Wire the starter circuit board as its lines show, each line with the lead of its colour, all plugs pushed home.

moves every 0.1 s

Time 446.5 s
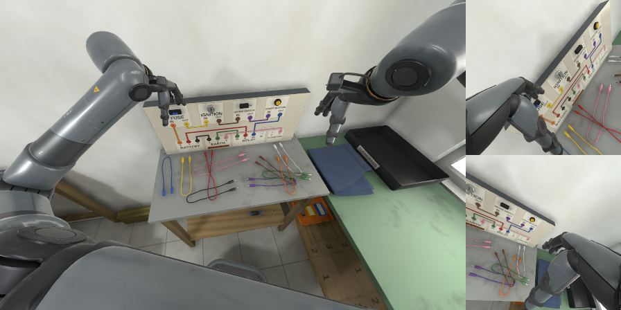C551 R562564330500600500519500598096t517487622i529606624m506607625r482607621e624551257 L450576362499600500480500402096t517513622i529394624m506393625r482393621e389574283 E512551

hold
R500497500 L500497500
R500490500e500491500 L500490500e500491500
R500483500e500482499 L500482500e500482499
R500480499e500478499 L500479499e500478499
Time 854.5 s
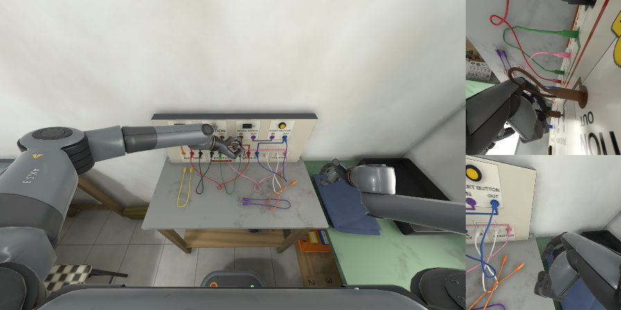C549 R589631337465593513557510582011t517527608i526565609m506544575r487540566e627533245 L511624379581500558470415543000t515463608i524448609m506456565r486457558e412558304 E500549

Lt503491496i499509495
L499499505
L499498510t503490495m500499499r500500499
L499498515
L499498519
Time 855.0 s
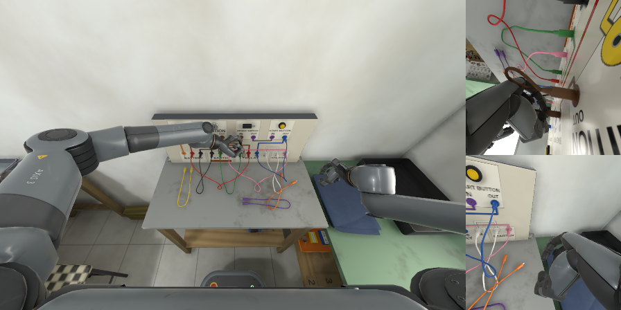C549 R589631337465593513557510582011t517527608i526565609m506544575r487540566e627533246 L512624381582501558470415544000t515462608i524448609m506455564r486457557e414560305 E500549

L499499519
L498497520t503494497i499508497
Lt504496498i499507497m500500501r500500501
L498498516
Lt505496499i499509495r500501502
hold
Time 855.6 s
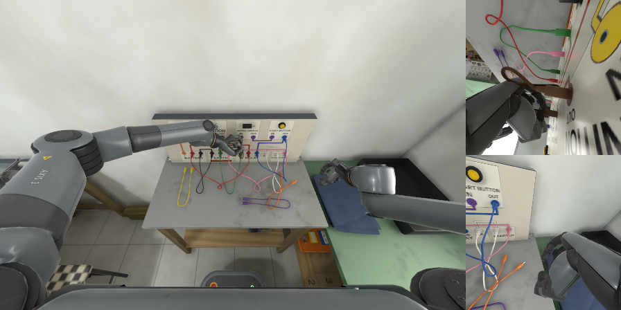C549 R589631337465593513557510582011t517527608i526565609m506544575r487540566e627533246 L512624384582501558470415544000t513461605i525446609m506455565r487458558e415561306 E500549

R499502504500499500500 L498498515t505495499i499510495m500501501
R495505502499494499500 L498499511t505499500i500505497m500501503r500500502
R491509501499489498500 L498499507t504506502i500496499m500501506r500501505
R486513499499483497500 L498499506501499500500t504512503i501490499m500501508r500502507
R481515496498478496500 Lt504513504i501489500m500499507r500501506
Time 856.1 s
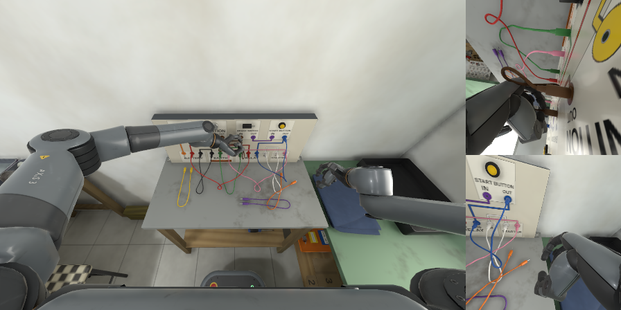C549 R585634335466594507543509590011t517527608i526565609m506544575r487540566e627534247 L512624382581501558470415543000t514462605i525442608m506457571r487459563e414560305 E500549

R476517494499473495500e500507513 Lt505514504m500499506
R474519493500471494500 L500500503t502506500i500497500m500499504
R473519492500469494500 Lt500500499
R474519491501469495500 L500499498
R473519491502469495500 L499496497
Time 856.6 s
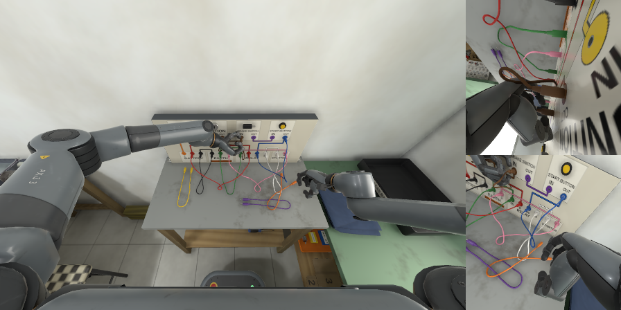C549 R571644330477597490489507599011t517527608i526565609m506544575r487540566e627540255 L511624383581500559469415543012t517473608i526434609m506456577r487460567e414560304 E500549

R473520491502469495500 L496493497
R473520492503469495500 L492488495m500500499
R474521492504470496500 L488483493m500501499
R476523492504473497500 L483477490500502502500m500501498
R481524493503479498500 L479474486501503504500i500501500
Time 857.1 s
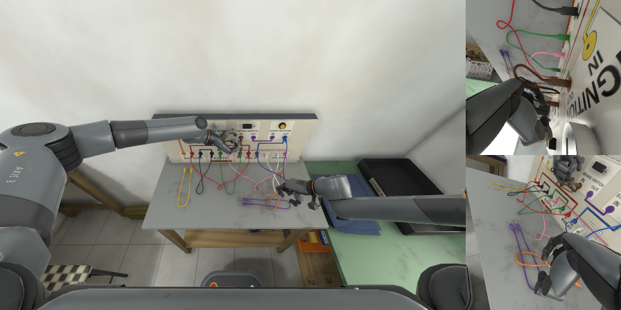C549 R558657325493599488437505578011t517527608i526565609m506544575r487540566e624547268 L506616380581501558471415543011t517473608i526434609m506456576r487460567e408553301 E500549

R489522495502488499500 L476478486502506506500m500500499
R496518498 L477486487501508508500
R500510499500500500500 L486494492500505506500
hold
R501500500500500500500 L500500500
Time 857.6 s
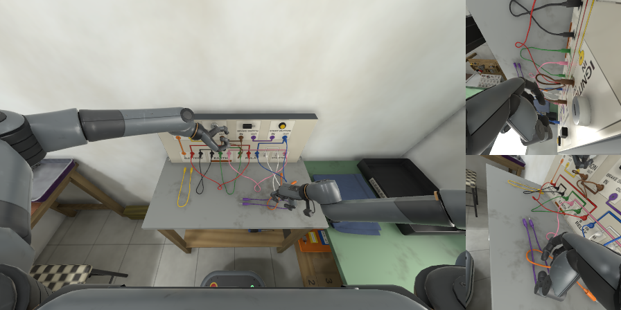C549 R555665324495599489429504571011t517527608i526565609m506544575r487540566e622554271 L497610374585509551483412544011t517473608i526435609m506456575r487460567e401544297 E500549

R500500500
R499501501t500503500i500497500
R498503503500499500500t500501500i500499500
R497507506500498500500t500504499i500497499m500500498r500500499
R495514510500497500500t500503500i500498500m500499500r500500501
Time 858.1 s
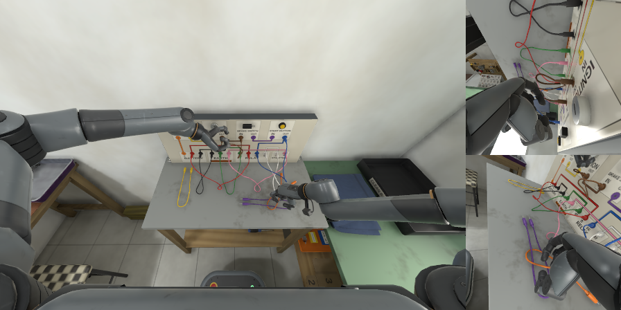C549 R554666326495599489428504569008t517529607i525563609m506544575r487540566e621555273 L497610374585509551483412544011t517473608i526435609m506456575r487460567e401544297 E500549

R493520512500496500500t500501499i500498499r500501500
R495517508t500499500i500499500m500500501r500500501
R498510503
R500505500t500502499i500497499m500500498r500500499
R501505499t500500501i500501501m500501500r500500499 L500499499
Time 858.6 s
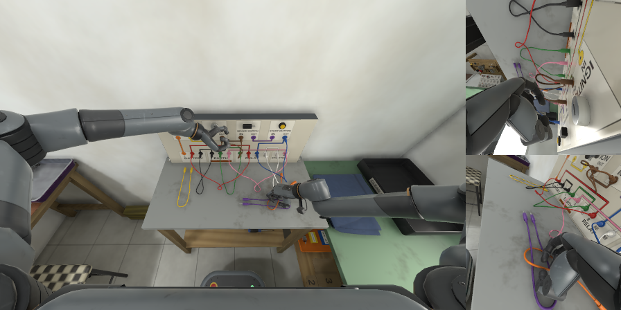C549 R552673329495599489426504567005t517530607i525560608m506544575r487540567e618561277 L497610374585509551483412543011t517473608i526435609m506456575r487460567e401545297 E500549

Rt500502500i500499500m500500499
Rt500501501i500501502m500500501r500500501
Rt500502499i500499500
Rt501504498i500497499m500500498r500500498
Rt501506498i500496498m500500497r500500497 L500500499
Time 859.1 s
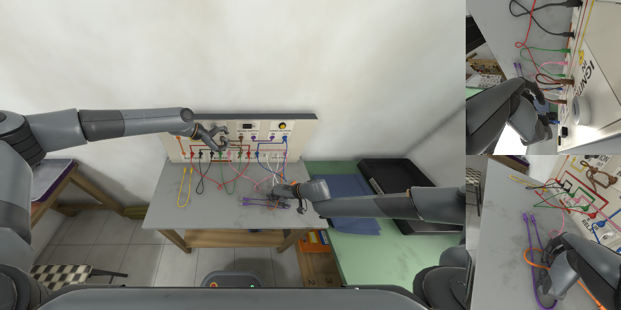C549 R552673329495599489426503567002t518533607i525559608m506544574r487540566e618562277 L497610374585508551483412543011t517473608i526435609m506456575r487460567e401544297 E500549

R501503499i500496499m500500497 L500500492501501501500
R502502499i500496499m500500497r500500497 L497500484501503503500
Rt500502500i500496500m500500497r500500497 L487501479502507508500
Rt500502500m500500497 L477504478503512514500e492482491
Rt500503500i500497500m500500497r500500497 L469506480505517519500e493480490
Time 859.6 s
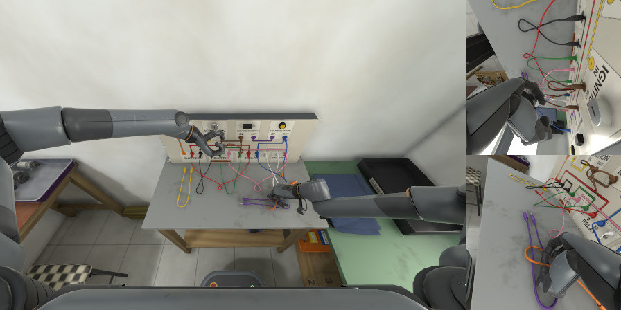C549 R552673329495599489426504567000t518537606i525555607m506544569r487541561e618562277 L491611365589518542498409541011t517473608i526435609m506456575r487460567e398539293 E500549

Rt500503499i500497499m500500497 L463509483507520521500e493484490
Rt500503499i500496499m500500497r500501497 L461510484508521522500e493487490
Rt500503499m500500497 L461510484509522522500e494486490
Rr500501498 L461511485510521521500e494486489
Rt500504499i500496499m500501498r500501498 L461510486512521521500e492489487
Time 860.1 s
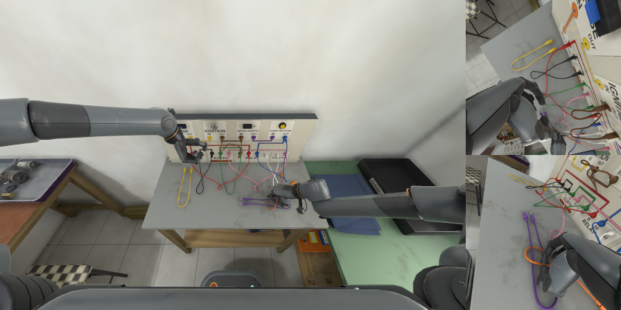C549 R552673329495599489426504567000t519539606i525554607m506544565r487542558e618561277 L470617355586550513547414517011t517473608i526435609m506456575r487460567e394530287 E500549

L462510485513522520500
R501501499r500501499 L462510485513522520500
R501498499t500504498i500496498 L462510485514521519500
R501494499 L461511485515521518500
R500488499 L461510485516521516500
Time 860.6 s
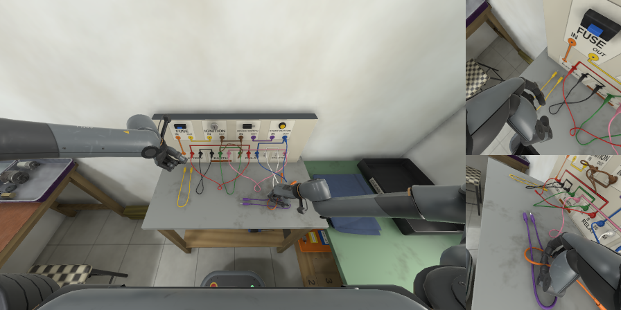C549 R552672329496599489426504567000t519539606i525553608m506545563r486543556e618560277 L447623346564577498573438471011t517473608i526435609m506456575r487460567e386528276 E500549

R499482500499502500500 L461510484517521516500
R499476501496509502500 L461510484518521515500
R498471501493516504500 L462510485519521513500
R497466500491520505500 L466509486517519512500
R496461500491520505500 L472507488515515510500
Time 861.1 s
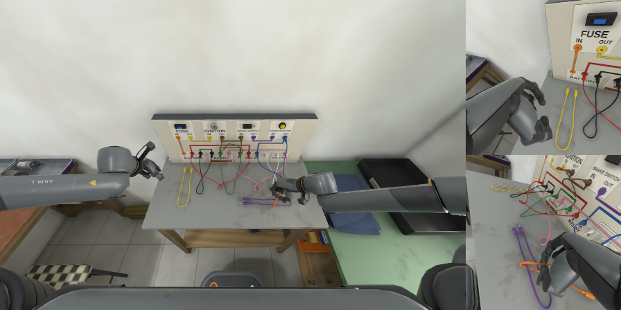C549 R551658329487597481441508581000t519539606i525553607m506545563r486543556e620548276 L426629338541591506566475429011t517473608i526435609m506456575r487460567e378531255 E500549

R496459502493516504500e500463496 L479505492512511507500
R495459502495511504500e498463496 L485504494508508504500
R493459503497507503500e497466494 L492502497504505502500
R493459503498504501500e498471490
R493459502499503500500e499475487
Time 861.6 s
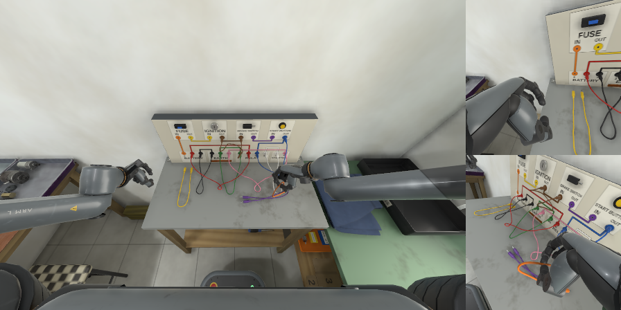C549 R548634330477595477458512590000t519539606i525553607m506545563r486543556e620530271 L419631335535593512557490418011t517473608i526435609m506456575r487460567e376532247 E500549

R493459501499502501500e501481485
R492459502499502501500e504488482
R492460502e505495482
R493459502499502500500e505497482
R493459502499502501500
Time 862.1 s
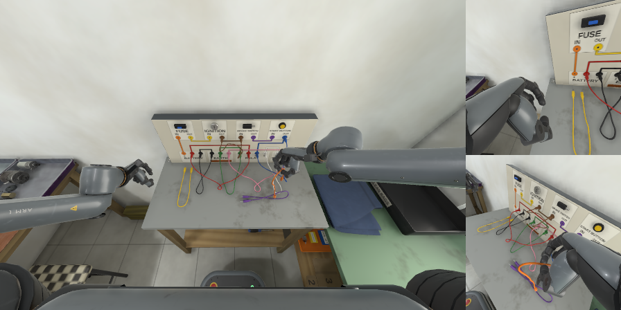C549 R544612331475594477462512592000t519539606i525553607m506545563r486543556e622524261 L419631335535593512557490418011t517473608i526435609m506456575r487460567e376532248 E500549

R493463502499502501500
R494468502
R496475502499501500500
R497482501
R498490501
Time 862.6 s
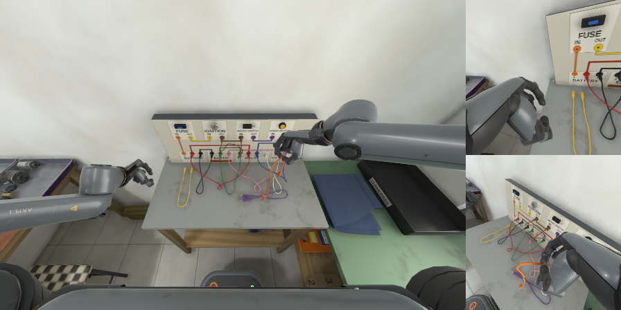C549 R541596331474594476464513592000t519539606i525553607m506545563r486543556e622521257 L419631335535593513557490418011t517473608i526435609m506456575r487460567e376532248 E500549

hold
hold
hold
hold
hold
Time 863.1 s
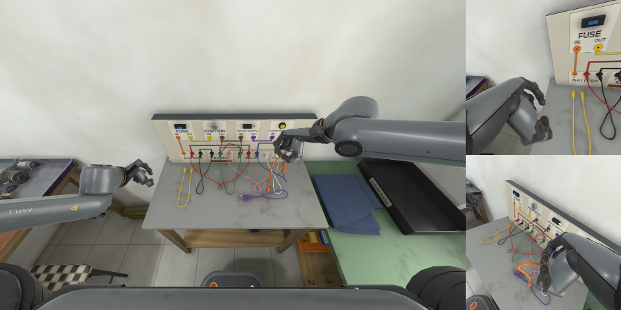C549 R540595331474593476464513592000t519539606i525553607m506545563r486543556e622521257 L419631335535593513557490418011t517473608i526435609m506456575r487460567e376532248 E500549

hold
hold
hold
hold
hold
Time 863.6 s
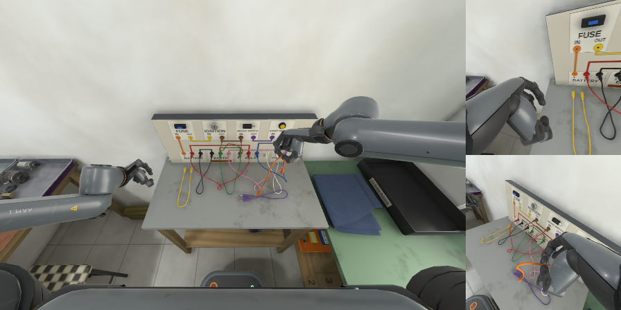C549 R540595331474593476464513592000t519539606i525553607m506545563r486543556e622521257 L419631335535593513557490418011t517473608i526435609m506456575r487460567e376532248 E500549

hold
hold
hold
hold
hold
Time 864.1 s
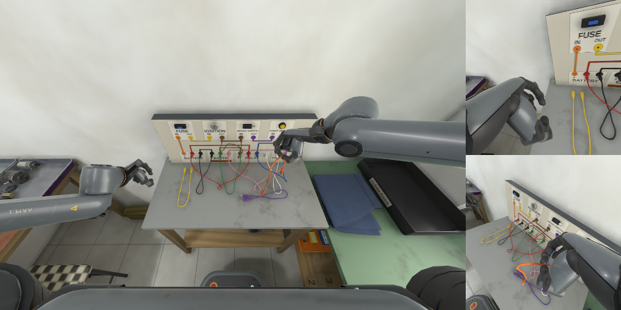C549 R540595331474593476464513592000t519539606i525553607m506545563r486543556e622521257 L419631335535593513557490418011t517473608i526435609m506456575r487460567e376532248 E500549

hold
hold
hold
hold
hold
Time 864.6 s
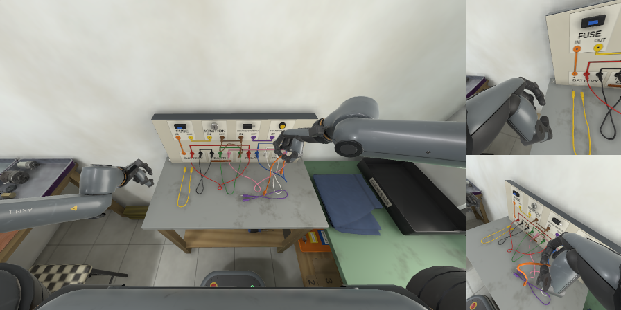C549 R540595331474593476464513592000t519539606i525553607m506545563r486543556e622521257 L419631335535593513557490418011t517473608i526435609m506456575r487460567e376532248 E500549

hold
hold
hold
hold
hold
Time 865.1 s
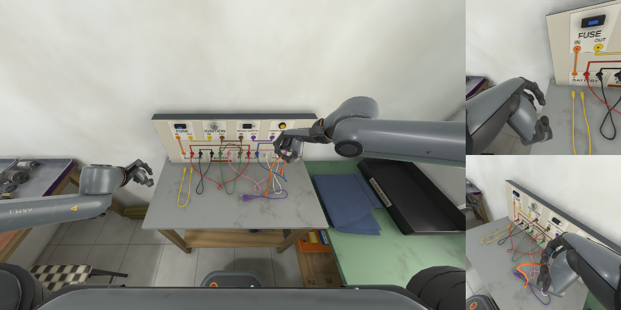C549 R540595331474593476464513592000t519539606i525553607m506545563r486543556e622521257 L419631335535593513557490418011t517473608i526435609m506456575r487460567e376532248 E500549

hold
hold
hold
hold
hold
